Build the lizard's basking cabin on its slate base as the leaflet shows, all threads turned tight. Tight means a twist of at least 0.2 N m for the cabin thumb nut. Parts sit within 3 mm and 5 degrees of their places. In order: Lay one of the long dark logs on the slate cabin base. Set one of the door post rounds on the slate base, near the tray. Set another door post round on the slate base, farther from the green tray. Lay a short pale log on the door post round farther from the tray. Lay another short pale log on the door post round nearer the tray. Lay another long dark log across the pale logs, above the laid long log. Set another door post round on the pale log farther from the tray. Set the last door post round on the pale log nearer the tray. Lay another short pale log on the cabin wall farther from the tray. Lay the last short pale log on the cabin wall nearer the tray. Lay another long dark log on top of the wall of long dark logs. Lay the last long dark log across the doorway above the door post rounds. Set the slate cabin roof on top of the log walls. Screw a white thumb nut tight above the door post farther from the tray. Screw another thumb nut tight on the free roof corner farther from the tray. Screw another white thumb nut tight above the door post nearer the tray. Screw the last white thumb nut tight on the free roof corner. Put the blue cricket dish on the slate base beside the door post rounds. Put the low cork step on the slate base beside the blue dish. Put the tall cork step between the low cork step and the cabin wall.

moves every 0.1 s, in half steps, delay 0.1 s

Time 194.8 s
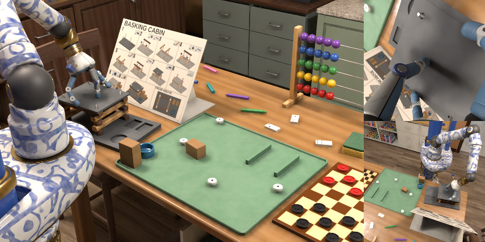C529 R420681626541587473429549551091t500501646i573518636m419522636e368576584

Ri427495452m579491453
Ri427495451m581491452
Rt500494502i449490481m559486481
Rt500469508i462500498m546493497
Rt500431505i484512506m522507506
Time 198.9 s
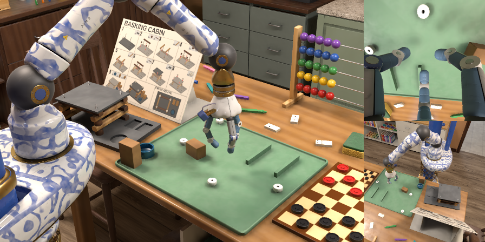C529 R524687548503599490473510596042t500467647i524514647m477513647e455575563

R590518431510516500500t500502500i499499500m501500500
R589516432510514500500t500502500i499499500m501499500e564564442
R584516435507512500500t500506499i496498499m503498499
R575514447506510498500t500502500i501501500m499500500
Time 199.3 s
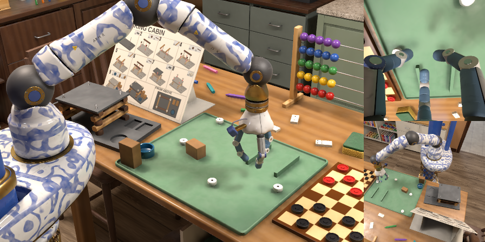C529 R543691534500600496484504599036t500471647i522512646m479512646e471588552

R561512455506508498500t500502499i499499499m501499499
R545508467504506499500t500500501i503502501m497501501
R529506481502504499500i502501501m498501501
hold
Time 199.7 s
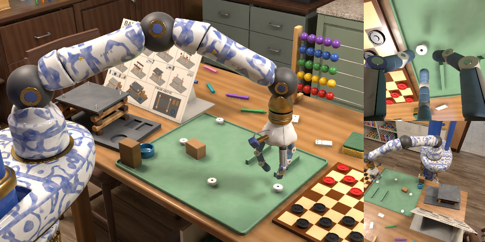C529 R554693525499600500489500599034t500474646i521512646m479512646e480600541

hold
hold
hold
R500502500
R500520500
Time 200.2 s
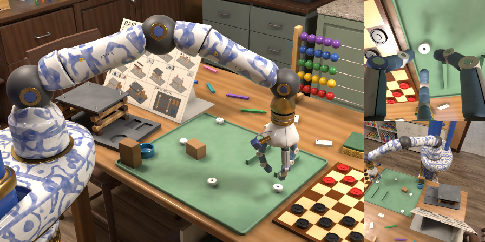C529 R555694525500600500490500599036t500474647i522513647m478512647e480602540

R500540500
R500552500
R500552500
R500542500
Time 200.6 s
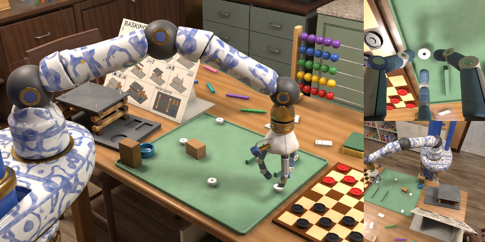C529 R555701525500600500490500599036t500474647i522513647m478513647e482606539

R500528500
R500512500
hold
hold
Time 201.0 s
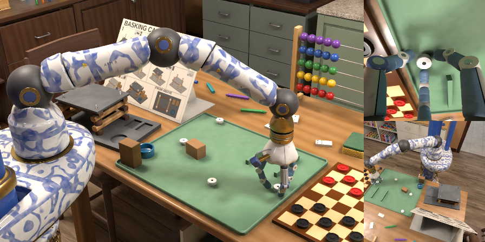C529 R555707525500600500490500599036t500474647i522513647m478513647e483610539

Rt500504500i497499500m502499500
Rt500506500i495497500m504498500
Rt500506500m504498500
Rt500506500i495497500m504498500
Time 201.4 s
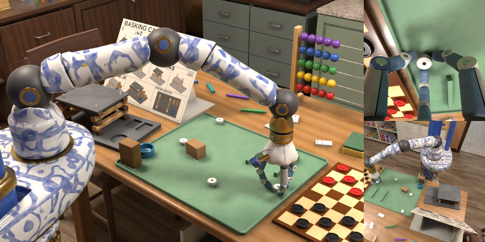C529 R555707525500600500490500599027t500479647i519511647m481511647e483610539

Rt500506500i495497500m504498500
R500500500t500506500i495497500m504498500
Rt500503499i497498499m502499499
Rt500506497i493496496m506496497
Rt500509495i489493493m510494494
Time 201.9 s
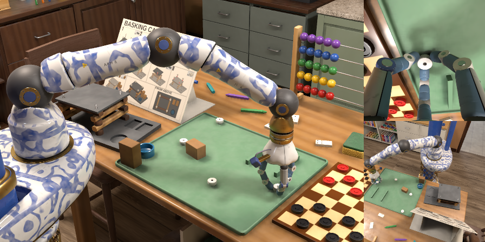C529 R555707525500600500490500599022t500482648i517510648m483510647e483610539

Rt500510495i488493493m511493494
hold
Rm511494495
Rt500506497i493495496m508496497
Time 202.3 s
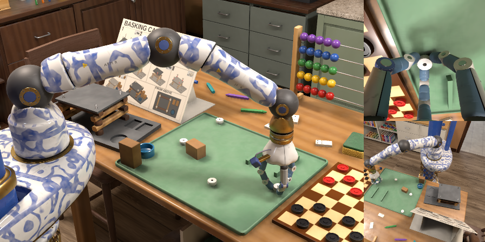C529 R555707525500600500490500599020t500483647i515510646m483509646e483610539

hold
hold
R500484500
R497466502
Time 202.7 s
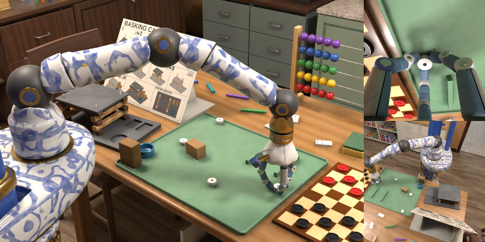C529 R555707525500600500490500599021t500483647i516510646m483510647e483610539

R484450509
R468444521e474436532
R441448538e459418548
R418460554t500508497i491494496m510495496e448410554
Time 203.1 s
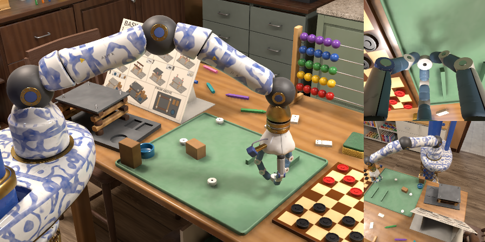C529 R551697528501600500490500599021t500483647i516510646m483510647e477596545

R405470560500498500500t500509496i490493495m511494495e440414554
R402478563i489493495m511494494e437424549
R402482563e437434542
R402482563e436438538
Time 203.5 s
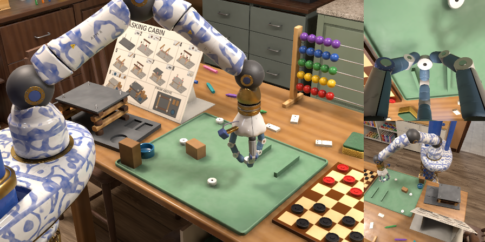C529 R534692538502600500489500599020t500483647i516509646m484510646e467582553

R402482563m510494495e433444534
R402482563500498503500e430448530
R402482563e429452525
R400482564501498502500e428456521
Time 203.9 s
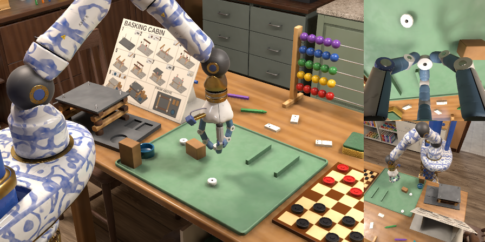C529 R513688551502600500488500599020t500483647i516509647m484510646e453570560

R402482563
R400482564
R404482561500498503500
R402482563
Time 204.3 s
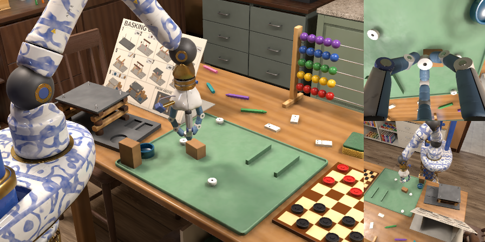C529 R493684564502600501487500599020t500483647i516509647m484510646e437561563

R402482563
R402484563500498500500e425476503
R404484561e427480499
R404482561t500508497i490494495m508494496e432482493
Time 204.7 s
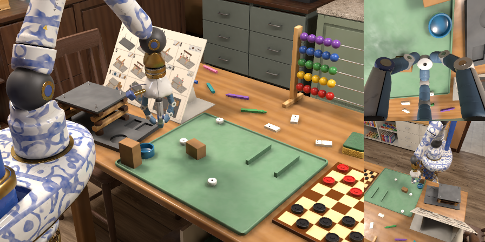C529 R472680577502600500486500599020t500483647i516509647m484510646e421554563

R404482561t500508496i489493494m509494495e437484489
R404482561501498502500t500509496i488493494m510494495e442486488
R403482564
R402482563
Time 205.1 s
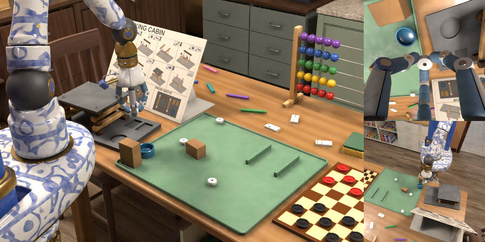C529 R449676592503600501485500599020t500483647i516509646m484509646e404550561

R405482560501498502500
R405482560
R405482560
R402482563
